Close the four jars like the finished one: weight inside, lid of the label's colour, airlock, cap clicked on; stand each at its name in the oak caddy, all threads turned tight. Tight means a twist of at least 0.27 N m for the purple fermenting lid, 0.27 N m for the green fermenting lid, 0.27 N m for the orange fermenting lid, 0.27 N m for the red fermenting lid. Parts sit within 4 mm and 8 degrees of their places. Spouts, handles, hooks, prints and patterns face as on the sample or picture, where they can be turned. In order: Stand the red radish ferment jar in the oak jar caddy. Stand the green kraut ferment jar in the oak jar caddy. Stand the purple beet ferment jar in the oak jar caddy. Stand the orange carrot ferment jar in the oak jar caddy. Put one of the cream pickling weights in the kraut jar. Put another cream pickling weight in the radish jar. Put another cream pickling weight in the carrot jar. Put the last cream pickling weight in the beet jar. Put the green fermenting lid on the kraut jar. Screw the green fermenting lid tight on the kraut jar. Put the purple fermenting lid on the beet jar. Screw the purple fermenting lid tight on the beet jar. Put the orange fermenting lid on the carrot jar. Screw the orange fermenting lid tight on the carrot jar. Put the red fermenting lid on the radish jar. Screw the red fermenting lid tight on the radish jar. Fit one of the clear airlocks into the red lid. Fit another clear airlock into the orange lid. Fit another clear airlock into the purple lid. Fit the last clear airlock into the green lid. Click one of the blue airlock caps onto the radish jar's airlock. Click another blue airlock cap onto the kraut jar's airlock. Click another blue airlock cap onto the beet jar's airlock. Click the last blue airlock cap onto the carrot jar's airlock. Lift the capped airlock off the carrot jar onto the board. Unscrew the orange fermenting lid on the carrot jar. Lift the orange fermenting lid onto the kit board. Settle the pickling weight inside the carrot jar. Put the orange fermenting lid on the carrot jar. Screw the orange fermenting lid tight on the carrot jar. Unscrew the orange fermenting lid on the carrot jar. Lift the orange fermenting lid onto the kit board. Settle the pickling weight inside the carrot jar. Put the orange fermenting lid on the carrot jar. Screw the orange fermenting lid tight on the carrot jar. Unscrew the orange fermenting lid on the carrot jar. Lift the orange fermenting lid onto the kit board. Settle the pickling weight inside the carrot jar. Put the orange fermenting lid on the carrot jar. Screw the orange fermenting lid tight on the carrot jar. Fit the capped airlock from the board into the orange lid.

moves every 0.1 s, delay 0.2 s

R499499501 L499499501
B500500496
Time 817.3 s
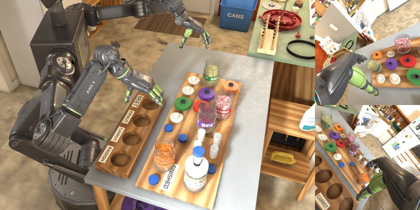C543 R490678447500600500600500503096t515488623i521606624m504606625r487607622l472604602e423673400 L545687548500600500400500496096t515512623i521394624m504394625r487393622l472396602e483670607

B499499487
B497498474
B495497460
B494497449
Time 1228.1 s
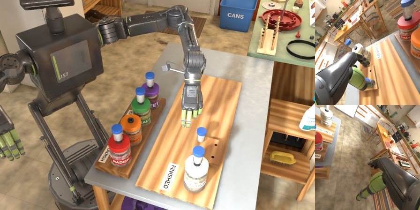C543 R391679400500600500565500424096t515488623i521606624m504606625r487607622l472604602e313674422 L532710455500600500502500600054t515487624i523419625m506419626r490460566l479461560e526655553

L526506499500472500500
L521506500500477500500
L513509500500485499500
L507512501500492499500
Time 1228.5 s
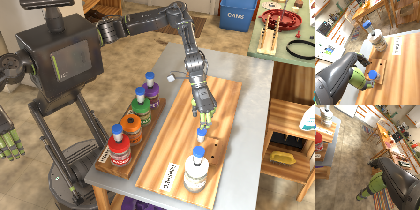C543 R391679400500600500565500424096t515488623i521606624m504606625r487607622l472604602e313674422 L546713454499600500456500590054t515487624i523419625m506419626r490460566l479461560e524651550

L503510501
L501506501500499500500
L499502501
hold
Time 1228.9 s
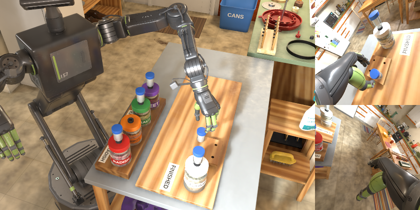C543 R391679400500600500565500424096t515488623i521606624m504606625r487607622l472604602e313674422 L548717454500600500449500586054t515487624i523419625m506419626r490460566l479461560e525652549

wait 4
Lt500503501i500496501m500499500
Lt500510501i499488501m499492500r500502512l501501504
Lt500518500i498484500m499484500r499492537l501499526
Lt500520498i498481498m498479500r495456553l497476546
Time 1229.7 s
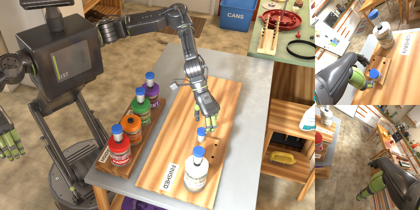C543 R391679400500600500565500424096t515488623i521606624m504606625r487607622l472604602e313674422 L547718454500600500449500586055t515488624i523418626m506418626r490460566l479461560e525652549

Lt500515498m498483500r498432539l492441538
Ll492439515
Lr501477500l496464498
Lr500492499l500487495
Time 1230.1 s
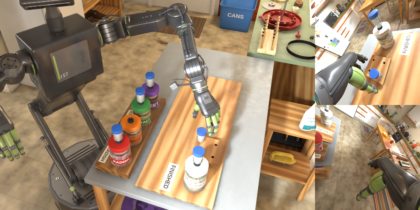C543 R391679400500600500565500424096t515488623i521606624m504606625r487607622l472604602e313674422 L547718454500600500449500586096t515510624i521396625m504397626r487422622l475437607e525652549

L500497501t500495501i500505501m500506499r500504499l501508503
L499488501500501500500t500484501i500512501m500512499r500510499
L497478501500503500500t500484501i500514501m500511500l500512503
L492479502499508500500t500488500i500511500m500513500r500512500l500504500e499494505
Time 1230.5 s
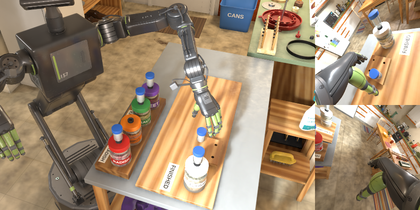C543 R391679400500600500565500424096t515488623i521606624m504606625r487607622l472604602e313674422 L547718454500600500449500586096t515511623i521396625m504395626r487396622l472403606e525652549

L487486502499515500500i500511500m500512500r500512500e500498506
L481493503500522500500t500494500i500504500m500510500r500506500l499497498e501503507
L476496502500527500500t500494500i500504500r500504500l499497498
L473497502500531500500t500494500m500501500r500502500l499498498
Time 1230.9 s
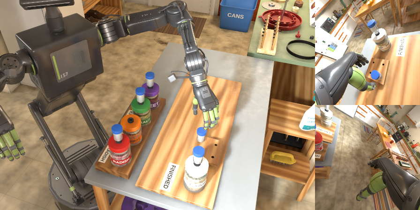C543 R391679400500600500565500424096t515488623i521606624m504606625r487607622l472604602e313674422 L544710454500600500460500592067t515494624i521413626m504412625r488413621l474417611e524650551

L472496503500533500500t501481498i500510499m500504499
L471496503500533500500t501494500i500503500m500502500
L470497503500534500500t500504500i500499500m500500501
L470497502500534500500m500499501e501507488
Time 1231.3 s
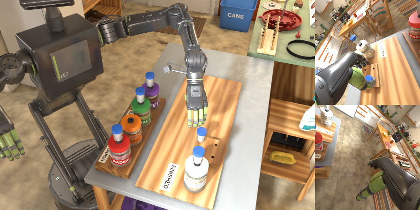C543 R391679400500600500565500424096t515488623i521606624m504606625r487607622l472604602e313674422 L533709455500600500503500600051t515484624i521419626m504417625r488417621l473417610e525654553

L471496502500534500500m500499500e500505484
L471496502500533500500e499504482
L470497503501533500500
L471496503500534500500
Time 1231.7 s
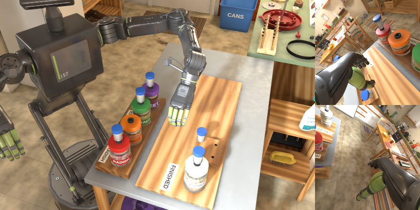C543 R391678400500600500565500424096t515488623i521606624m504606625r487607622l472604602e313674422 L521708455501600500550500586055t515488624i521418626m504418626r488417621l473415609e526658549

L472496503500533500500
L472497502500533500500e495501473
L471497502500533500500e493498471
Re499498501 L471496503501533500500
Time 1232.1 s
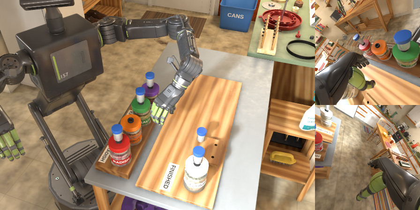C543 R391679400500600500565500424096t515488623i521606624m504606625r487607622l472604602e313675422 L508706456500600500586500552055t515488624i521418625m504418625r488417621l473415609e525660540

L471496503501533500500
L471496503500533500500
L472497503500533500500
L472497503500533500500
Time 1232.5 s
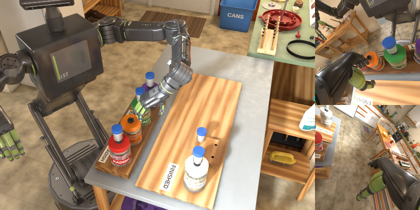C543 R391679400500600500565500424096t515488623i521606624m504606625r487607622l472604602e313674422 L495705456500600500600500504055t515488624i521418625m504418625r488417621l473415609e522659527

L472497502500531500500e484496470
L476498502500527500500
L482499503500521500500
L489505503501513500500
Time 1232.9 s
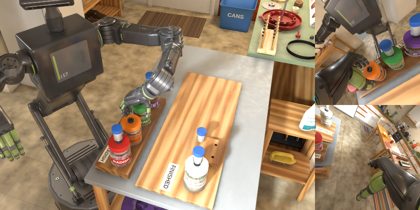C543 R391679400500600500565500424096t515488623i521606624m504606625r487607622l472604602e313674422 L483704457500600500590500457055t515488624i521418625m504418625r488417621l473415609e516659515

L494510502501507500500
L498510501500503500500
L499505501
L500502502
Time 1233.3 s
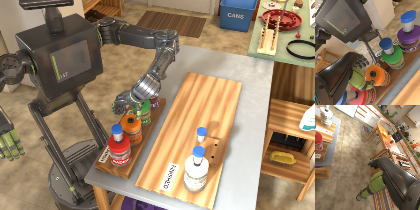C543 R391679400500600500565500424096t515488623i521606624m504606625r487607622l472604602e313674422 L477706457500600501578500438055t515488624i521418625m504418625r488417621l473415609e513660509

L500500502
hold
hold
L500505500500500501500
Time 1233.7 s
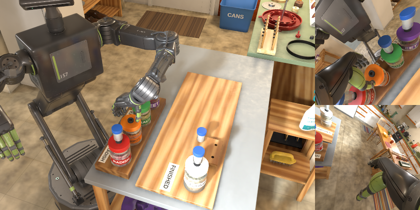C543 R391679400500600500565500424096t515488623i521606624m504606625r487607622l472604602e313674422 L477708457501600500578500437055t515488624i521418626m504418625r488417621l473415609e513661509

L500512500501500502500
L500513501
L500511501e499502498
L500509501e499501498
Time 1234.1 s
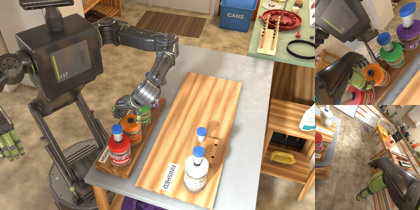C543 R391679400500600500565500424096t515488623i521606624m504606625r487607622l472604602e313674422 L477712457499600501578502437055t515488624i521418625m504418625r488417621l473415609e513663509

L501511501500499500500
L501514501500494500500
L501516501501488500500t500500501
L501517500501478500500t502500501
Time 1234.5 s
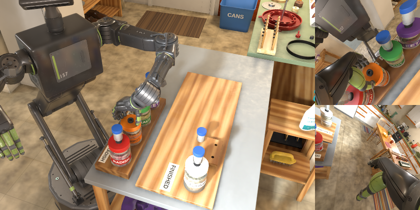C543 R391678400500600500565500424096t515488623i521606624m504606625r487607622l472604602e313674422 L477713457499600500579501438056t514489624i521418625m504418625r488417621l473415609e513663509

L501518500500470500500e514508521
L502517499500466500500t506498501i499498500e516506528
L502516499501465499500t509497501i498498500m498499503e515504530
L503516500501465499500t511497501e514504530
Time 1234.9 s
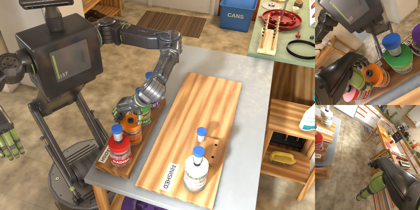C543 R391678401500600500565500424096t515488623i521606624m504606625r487607622l472604602e313674422 L476713457498600500594502466057t508491624i522419625m505418623r488417621l473415609e517664515

Re501502499 L503517501501465499500t510497501i498499501e512501529
L503517502501465499500t505492500i500503500m499500502e511499531
L503517503502466500500t503486499i500508499m500501501r500506500l500506500e509499529
L503517503502466500500t503484499i500509499m500502501e507496527
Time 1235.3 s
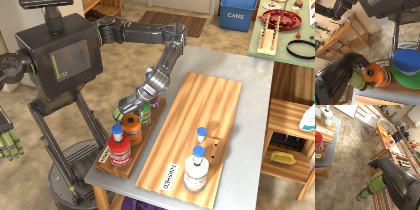C543 R391679400500600500565500424096t515488623i521606624m504606625r487607622l472604602e313673422 L476713456498600498599502515058t513491624i520418625m504419624r488417621l473415609e522663527

L502517503502468500500t504486499i500507499m500502501r500505500e504493521
L502517503502480500500t504489500i500505500m500501501
Lt504492500i500504500
L502517503t505494501i500503501m500500502
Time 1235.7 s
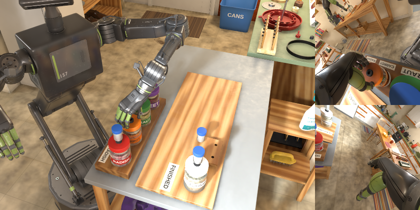C543 R391678401500600500565500424096t515488623i521606624m504606625r487607622l472604602e313674422 L476713456499600497582503558057t511491624i521419625m504418623r488423621l473421609e525659538

Lt505495501
L502517503503497501500t505497501i500501501m500499502
L502516503503485501500i500501500e500493506
L503515504502471500500e497478511
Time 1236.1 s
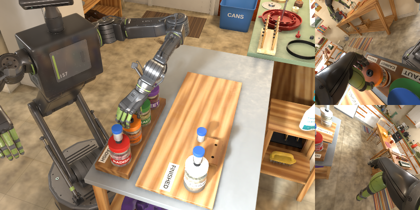C543 R391678400500600500565500424096t515488623i521606624m504606625r487607622l472604602e313674422 L476713456499600497580503560057t511491624i521420625m505419624r488423621l473421609e525658539

L502514504502466500500t504498501e495472510
L502512504502467501500
L502511504502469501500t504497500i499500500m499500501r500494500l500494500
L501511505502469501500t504495500i500501500e498494498
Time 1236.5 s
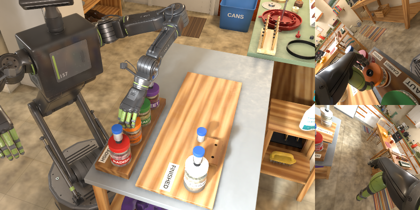C543 R391678400500600500565500424096t515488623i521606624m504606625r487607622l472604602e313674422 L477713456500600497551503586057t511491624i521419625m505418624r488423621l473421609e523649543

L501511504502466501500t504494500i500503500r500499500l500498500e505516494
L501510503501463501500t505496500r500505500l500506500e507530486
L501510503501460501500r500506500e502521477
L501510503501455501500t504497501
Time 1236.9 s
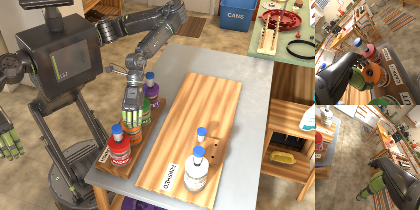C543 R391678400500600500565500424096t515488623i521606624m504606625r487607622l472604602e313674422 L477713456501600497506503600057t511489624i521418625m504417624r488419621l472417609e522645543

L500510503501451501500t504497501
L500510502501450501500t504496501e482497450
L500508503501459501500e482495459
L500503503501478501500
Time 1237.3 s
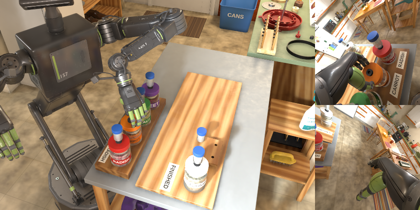C543 R391678400500600500565500424096t515488623i521606624m504606625r487607622l472604602e313674422 L477713457502600498436503577057t511489624i521418625m504417624r488424622l472422609e518647525

L500499503
L500493503t504498500
L499491502i500503500
L499493501t501501500i500498500m500500501r500493500l500493500
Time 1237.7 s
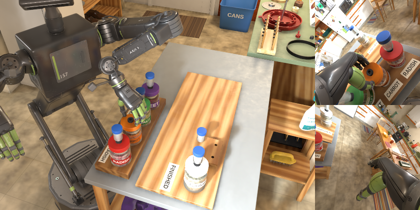C543 R391679400500600500565500424096t515488623i521606624m504606625r487607622l472604602e313674422 L477712457501600500422501563055t513488624i521418626m504418625r488424622l472422609e515646520

Lt500502500
Li500497500
hold
L501499502
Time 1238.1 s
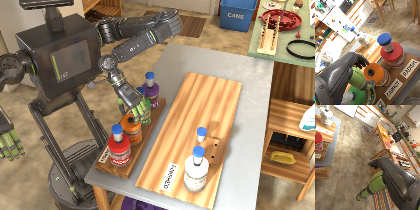C543 R391679400500600500565500424096t515488623i521606624m504606625r487607622l472604602e313674422 L477710457501600499422501563055t515488624i521419625m504418626r488418622l472416609e515645520

L500499502499501500500t500504500i500496500m500496500r500496500l500496500
L500499502499509500500t500516500i500484500m500484500r500485500l500489498
L500499501500519500500t500519500i500481500m500481500r500485500l500487496
L500499501501531500500m500486499r500487500l500490496
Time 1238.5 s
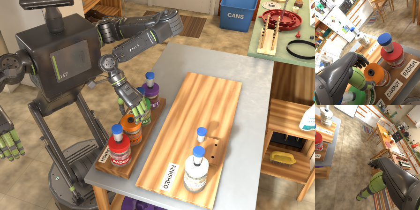C543 R391679400500600500565500424096t515488623i521606624m504606625r487607622l472604602e313674422 L477710457501600499424502565060t515491624i521415626m504415626r488415622l472412609e515645521

L499499501500541500500r500493500l500494497e516509537
L499499502500546500500
L499499502500547500500
L499499502500544501500e507505528
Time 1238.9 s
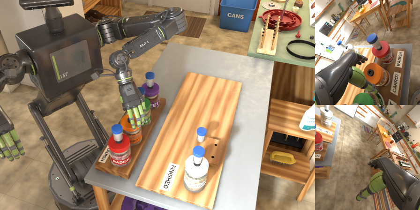C543 R391679400500600500565500424096t515488623i521606624m504606625r487607622l472604602e313674422 L476710457501600500472501596095t515508624i521398625m504398625r488398622l472400605e522649536

L499499502500540501500
L500498501500537501500
L500498502500537500500e503511502
L500498502499537500500
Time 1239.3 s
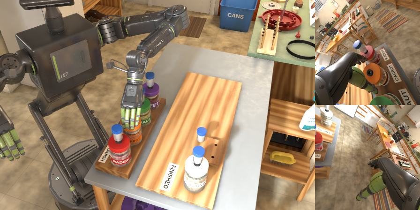C543 R391679400500600500565500424096t515488623i521606624m504606625r487607622l472604602e313674422 L476710457500600500526500597095t515508624i521398625m504398625r488398622l472400605e524651543

L500499503499539500500
L501500504500543500500e500519481
L501499503500546500500e497515473
L501498503500547500500
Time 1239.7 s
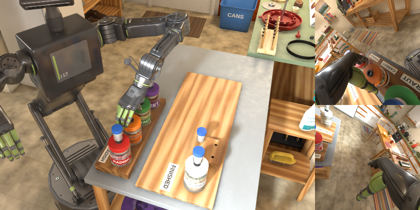C543 R391679400500600500565500424096t515488623i521606624m504606625r487607622l472604602e313674422 L476710458500600500573500568095t515508624i521398625m504398625r488398622l472400605e525657542

L502499503500547500500
L503499503500547500500e488507463
L503499502500547499500
L503499502500546499500
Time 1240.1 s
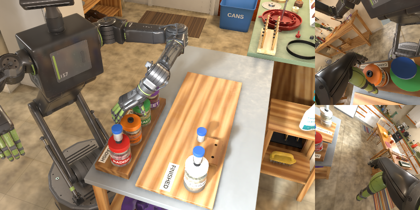C543 R391679400500600500565500424096t515488623i521606624m504606625r487607622l472604602e313674422 L477710459499600500600501505095t515508624i521398625m504398625r488398622l472400605e523664529

L503499502500540499500e483499468
L503499501500531499500
L502500501500519499500
hold
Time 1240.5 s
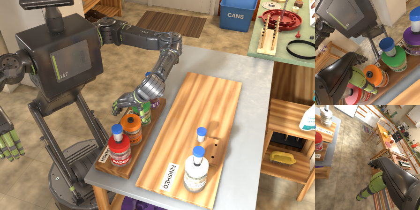C543 R391679400500600500565500424096t515488623i521606624m504606625r487607622l472604602e313674422 L478709459499600500584501446095t515508624i521398625m504398625r488398622l472400605e516665514

L501500502
hold
hold
hold
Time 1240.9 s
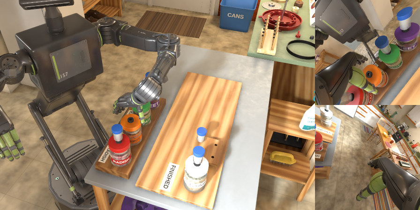C543 R391679400500600500565500424096t515488623i521606624m504606625r487607622l472604602e313674422 L478710459500600500578500437095t515508624i521398625m504398625r488398622l472400605e514665511

L500507501
L501515501
L501516501
L501512501e500504500
L500507501
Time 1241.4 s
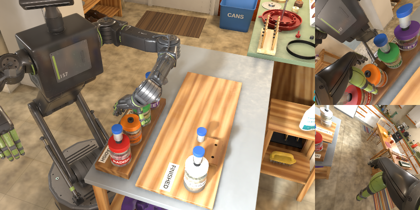C543 R391679400500600500565500424096t515488623i521606624m504606625r487607622l472604602e313674422 L479713459500600501578500437095t515508624i521398625m504398625r488398622l472400605e514667510

hold
hold
hold
Lt500488500i500510500m500512500r500511500l500509504
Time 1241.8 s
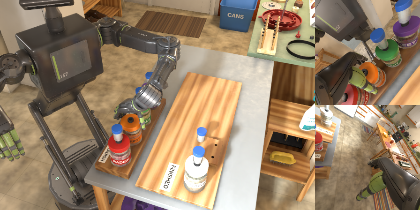C543 R391679400500600500565500424096t515488623i521606624m504606625r487607622l472604602e313674422 L479717459500600501578500437095t515508624i521398625m504398625r488398622l472400605e514668510

hold
Lt500490499i500509499m500505500r500510500l500504502
Lt500497499i500502499l500502501
Lt500494500i500501500m500502500r500504500l500502501
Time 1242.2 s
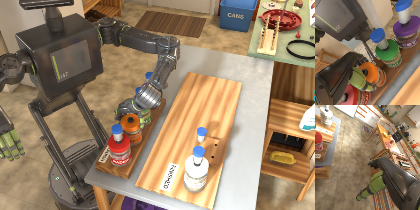C543 R391679400500600500565500424096t515488623i521606624m504606625r487607622l472604602e313674422 L479717459500600500578500437076t515498625i521408626m504406625r488408622l472408608e514668510

Lt501481500i500508501m500507500
L500499502499495500500t501470498i499515501m500510500
L499498502499485500500t501473498i499513500r500503500
L498499503500472500500t500475498m501511500l500502500
L497499503500461500500t500476498e516497531
